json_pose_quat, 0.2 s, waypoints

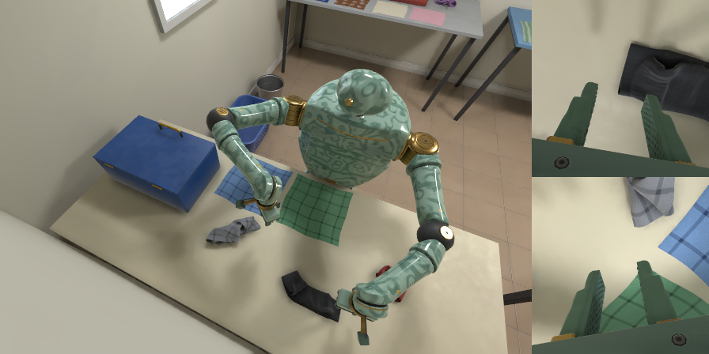R 517 -167 145, 1 0 -100, -66 -75 -1, 32. L 661 192 70, 0 -1 -100, 6 -100 1, 42. Base. Camera 858 -20 960, -51 -23 -83, -42 91 1
{"right": {"position": [0.517, -0.167, 0.145], "rotation": [0.001, -0.935, 0.354, -0.006], "gripper": 0.032}, "left": {"position": [0.661, 0.192, 0.070], "rotation": [0.004, 1.000, 0.029, -0.001], "gripper": 0.042}, "base": [0.000, 0.000, 0.000]}

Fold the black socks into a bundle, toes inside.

{"right": {"position": [0.510, -0.176, 0.144], "rotation": [-0.001, -0.935, 0.356, -0.002]}}
